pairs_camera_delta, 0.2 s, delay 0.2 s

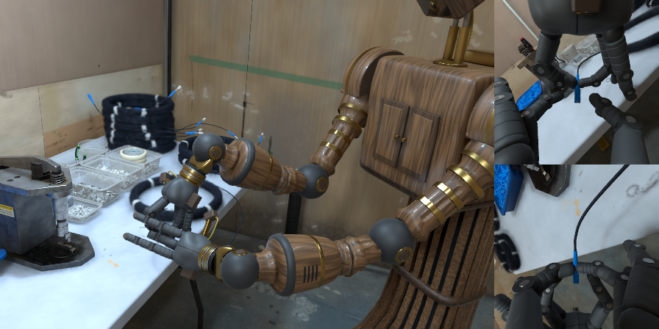R -211 162 994, -52 85 -3, 53 35 77, 0, tips 0 -11 129, 23 77 145, 0 7 130, -23 84 143. L -193 172 971, -77 -13 63, 52 44 73, 39, tips 0 29 144, 23 -101 131, 0 -27 146, -23 -100 132. Camera 1381, 7 -93 -36

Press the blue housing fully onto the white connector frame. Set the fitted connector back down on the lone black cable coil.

R: position x=-6 y=-6 z=+7 rotation rx=+0.0 ry=-0.1 rz=+0.0 grip=-1 thumb thumb_x=+0 thumb_y=+6 thumb_z=-4 index index_x=+0 index_y=+0 index_z=+0 middle middle_x=+0 middle_y=-10 middle_z=-6 ring ring_x=+0 ring_y=+5 ring_z=-3 | L: position x=+4 y=+2 z=-6 rotation rx=-0.5 ry=-0.2 rz=+0.4 grip=+1 thumb thumb_x=+0 thumb_y=+0 thumb_z=+0 index index_x=+0 index_y=-3 index_z=-3 middle middle_x=+0 middle_y=+0 middle_z=+0 ring ring_x=+0 ring_y=-3 ring_z=-3
